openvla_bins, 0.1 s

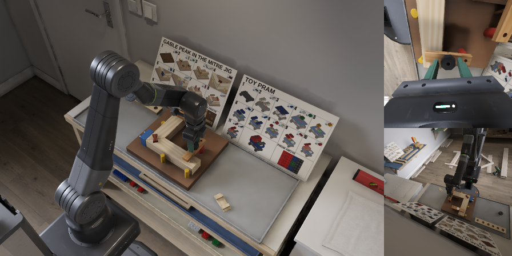R 9 66 1389, 0 65 76, 44 -68 59, 46. Base. Camera 1226, 0 -66 -75

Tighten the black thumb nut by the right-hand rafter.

128 128 128 128 102 98 107 128 128 128
